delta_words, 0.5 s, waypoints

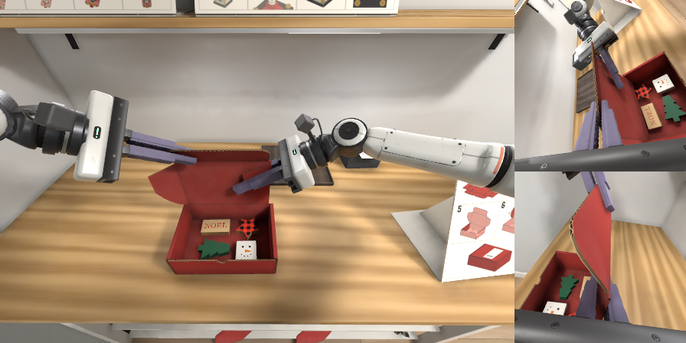R -42 349 338, -86 50 -1, -1 1 100, 10. L -138 253 326, 70 57 43, 1 59 -81, 6. Base. Head 0 42. Camera 495, 0 67 74, 100 0 0

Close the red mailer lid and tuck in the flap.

R away 1 tipaway 0 close 10 L left 90 up 40 away 30 tipnear 28 open 54 B500500500 E501500
